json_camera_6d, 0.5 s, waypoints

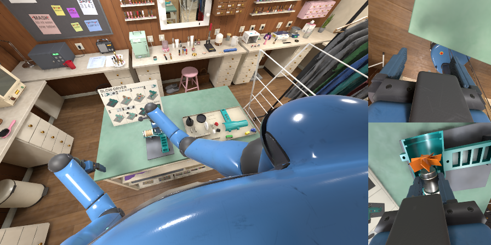R -190 47 894, 1 56 83, 24 81 -54, 37. L -509 290 696, 0 55 83, 90 -36 24, 94. Base. Camera 860, 0 -56 -83
{"right": {"position": [-0.190, 0.047, 0.894], "rotation": [0.971, -0.201, 0.129, 0.239, 0.806, -0.542], "gripper": 0.037}, "left": {"position": [-0.509, 0.290, 0.696], "rotation": [-0.427, -0.754, 0.499, 0.904, -0.356, 0.236], "gripper": 0.094}, "base": [0.000, 0.000, 0.000]}

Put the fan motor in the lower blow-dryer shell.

{"right": {"position": [-0.189, 0.053, 0.904], "rotation": [0.970, -0.204, 0.133, 0.244, 0.803, -0.544], "gripper": 0.027}, "left": {"position": [-0.509, 0.289, 0.695], "rotation": [-0.421, -0.754, 0.504, 0.907, -0.350, 0.235], "gripper": 0.094}, "base": [0.000, 0.000, 0.000]}
